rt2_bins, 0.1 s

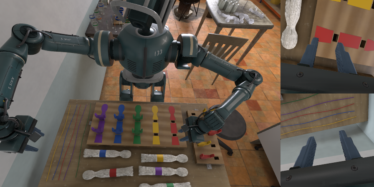R 515 -405 221, -1 0 -100, 100 1 -1, 46. L 425 201 75, 0 -34 -94, -100 -1 0, 34. Base. Camera 650 -20 771, -56 0 -83, -3 100 2

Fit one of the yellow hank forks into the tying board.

0 128 128 128 128 128 128 149 134 145 122 128 128 128 175 128 128 128
